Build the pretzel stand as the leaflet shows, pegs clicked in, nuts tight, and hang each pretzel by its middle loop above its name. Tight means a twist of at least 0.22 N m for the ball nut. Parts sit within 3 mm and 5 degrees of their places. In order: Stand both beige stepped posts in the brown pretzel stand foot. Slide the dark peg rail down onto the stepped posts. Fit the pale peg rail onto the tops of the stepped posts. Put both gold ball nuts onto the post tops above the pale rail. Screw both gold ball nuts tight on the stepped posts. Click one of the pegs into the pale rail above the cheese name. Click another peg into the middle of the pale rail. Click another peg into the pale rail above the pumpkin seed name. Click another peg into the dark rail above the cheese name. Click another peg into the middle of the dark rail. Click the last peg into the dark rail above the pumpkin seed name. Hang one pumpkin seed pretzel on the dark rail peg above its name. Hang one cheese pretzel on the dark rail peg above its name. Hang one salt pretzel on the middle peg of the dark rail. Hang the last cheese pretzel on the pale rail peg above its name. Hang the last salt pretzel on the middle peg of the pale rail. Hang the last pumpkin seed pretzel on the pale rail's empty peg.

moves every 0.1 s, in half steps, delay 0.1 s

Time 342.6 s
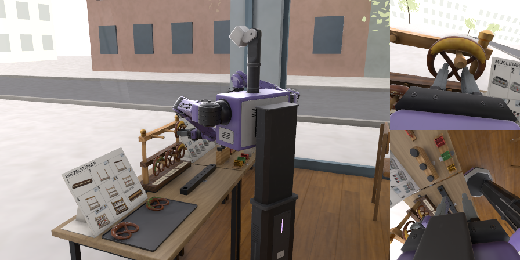C515 R564612779500600500580500440034e643586774 L472640776408505540540500592033e484586700

hold
hold
hold
L513500493
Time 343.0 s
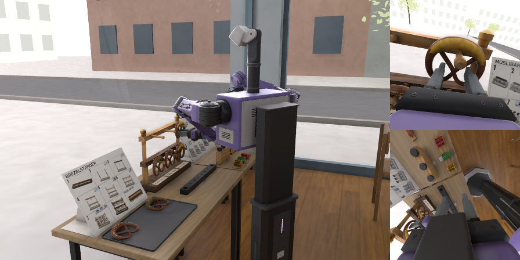C515 R564612779500600500580500440034e643586774 L472640776408505540540500592047e484586700

L533498483
L547498465497500496500
L547502443493498487500
L525510414485496477500
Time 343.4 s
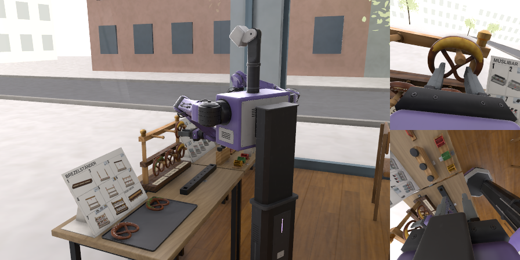C515 R564613779500600500580500440034e643586774 L476640774408505540540500592047e485585701

L492518382480496465500
L461524359473494455500
L438530348471494450500
L430530346471492450500
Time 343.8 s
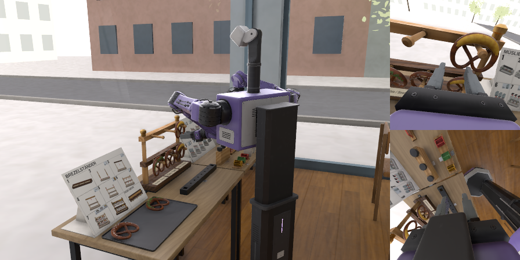C515 R565613779500600499580500440034e643586774 L477642758410524537539503592047e475578695

L428532345471492450500
L430532346471492452503
L431536344471494452500
L431538342472494453500
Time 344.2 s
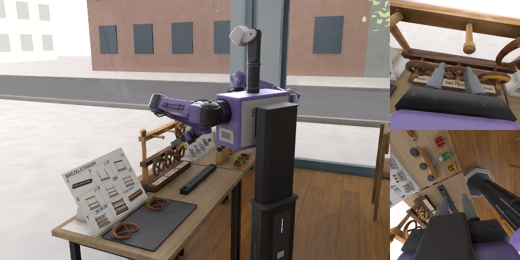C515 R564613779500600500580500440034e643586774 L464648730422557526537508593050e449578662

L434540342474494453500
L438542343476492454500
L442544343477494457500
L444546344479494458500
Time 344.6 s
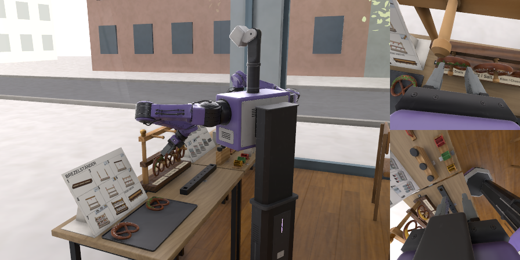C515 R564612779500600500580500440034e643586774 L454654707437576516537512592050e444581635

L446548345482494460500
L448550344484494461500
L450552345487496464500
L453554344488496465500e600516362
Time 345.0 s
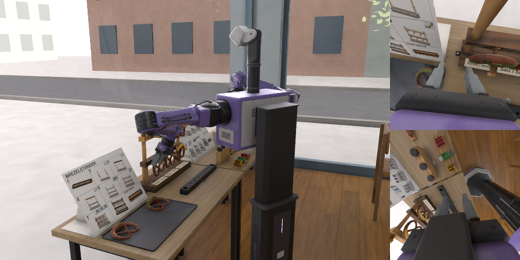C515 R564612779500600500580500440034e643586774 L445662682456590505537513592050e452586602

L456554343489498468500e603510384
L458552342493498470500e603502402
L461548342494498472500
L465546342495498475500
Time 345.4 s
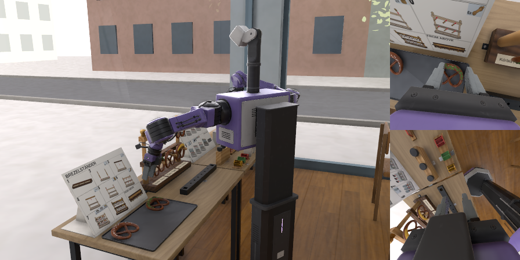C515 R564612779500600500580500440034e643586774 L438670657475597499539511591050e469588580

L469542339496498476500
L472538338497500479500
L474534337499500479500
L479532337500500482500
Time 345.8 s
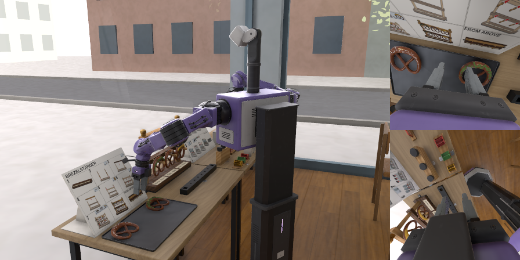C515 R564612779500600500580500440034e643586774 L432678631489599497539507592050e483587571

L482532336499500484500
L485534338500500487500
L488536342500500487500
L490540363501500489500
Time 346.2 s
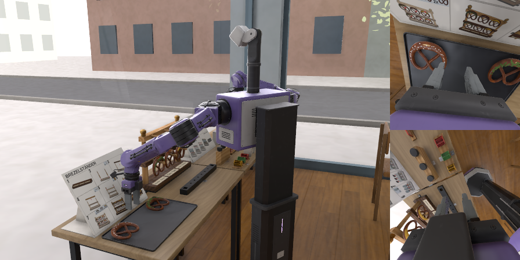C515 R564612779500600500580500440034e643586774 L429683604499600497540503592050e491586567

L494542396500500491500
L497536436
L498522468
hold
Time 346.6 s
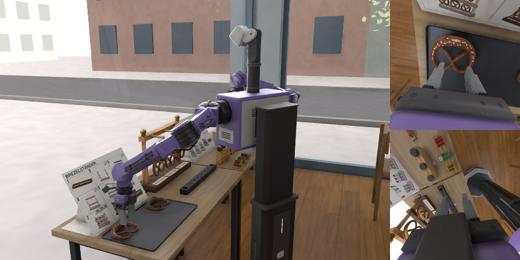C515 R564612778500600500580500440034e643586774 L428690585505600498540500592050e492588567

L500502496500500500500
hold
hold
hold
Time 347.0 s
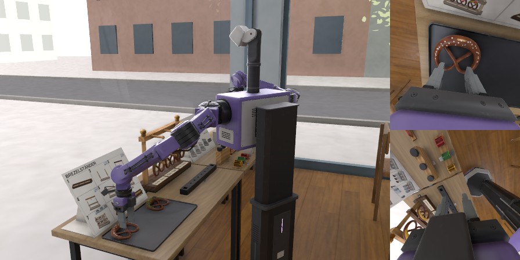C515 R564612779500600500580500440034e643586774 L428691583505600498540500592050e492589567

L501522503
L502544501
L504558502
L502556501
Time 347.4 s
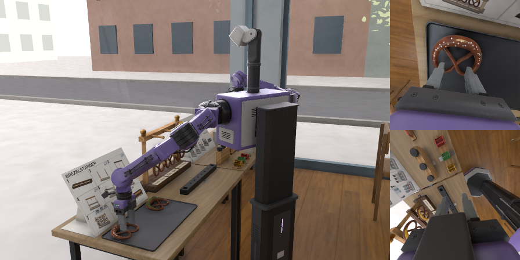C515 R564612779500600500580500440034e643586774 L428695583505600498540500592050e491590567

L502538501
hold
hold
hold
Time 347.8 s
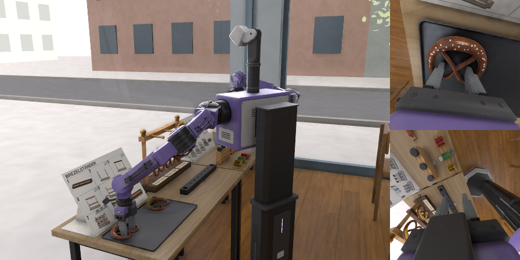C515 R564612779500600500580500440034e643586774 L428701583505600498540500592050e489594569

L500500500
L500500500500500500497
hold
L500500500500500500497
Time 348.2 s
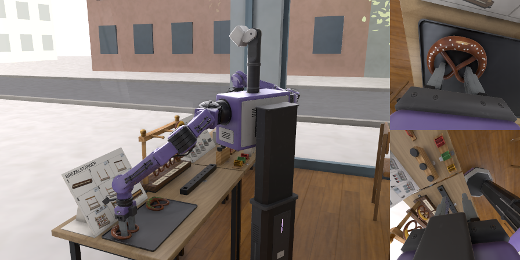C515 R564612779500600500580500440034e643586774 L428701583505600498540500592047e489594569

hold
L500500500500500500497
hold
L500500500500500500497
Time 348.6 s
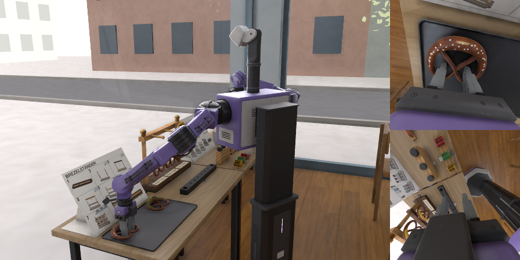C515 R564612779500600500580500440034e643586774 L428701583505600498540500592041e489594569

hold
L500500500500500500497
hold
L500500500500500500497
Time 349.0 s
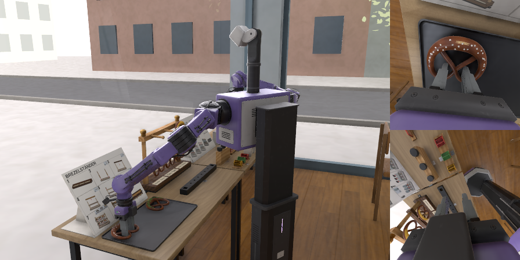C515 R564612779500600500580500440034e643586774 L428701583505600498540500592035e489594569

hold
hold
L500500500500500500497
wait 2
L500476500
L502452505
L504424529499500502500
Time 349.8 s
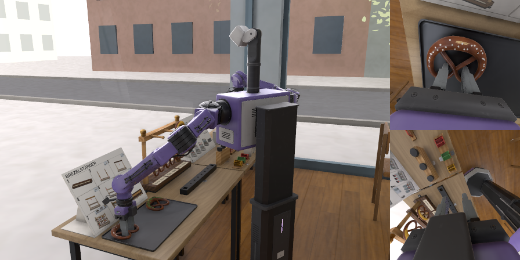C515 R564612779500600500580500440034e643586774 L428701583505600498540500592033e489594569

L507408557
L507404593496498503500
L510408619496498503500
L513414634496496503500
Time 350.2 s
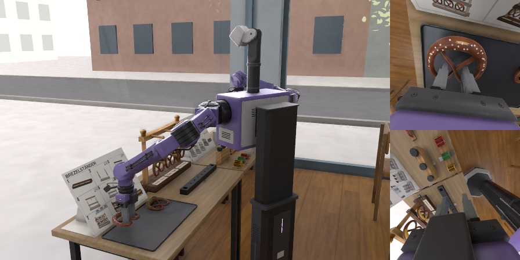C515 R564612778500600500580500440034e643586774 L429687591504600497540501592033e492587567

L514418641498496504500
L516420642497496505500
L518420641499498506500
L520416638499498506500
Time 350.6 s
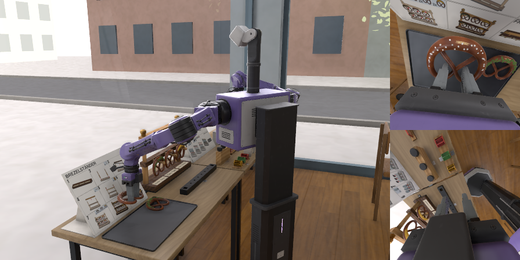C515 R564612779500600500580500440034e643586774 L431674613501600495538504593033e489583568

L521414636499496506500
L523408632498496508500
L526406632499496511500
L530402627501496512500
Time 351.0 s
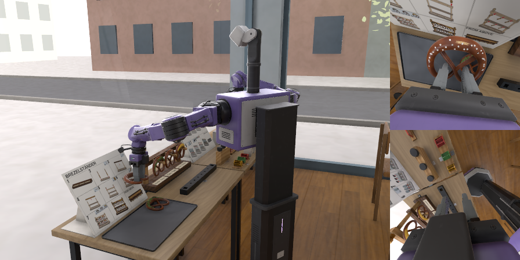C515 R564612779500600500580500440034e643586774 L434660636497600494536506593033e481583572

L533400626500496513500
L536398624501498516500
L539400623502498519500
L544404623504498522500
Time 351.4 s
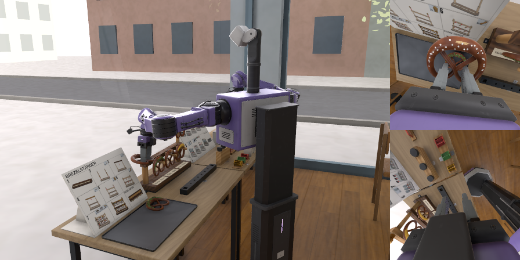C515 R564612779500600500580500440034e643586774 L439643656490599494533509594033e469583580

L550410624504496527500
L560418626504496531500
L565428629506496537500
L572442633510498543500
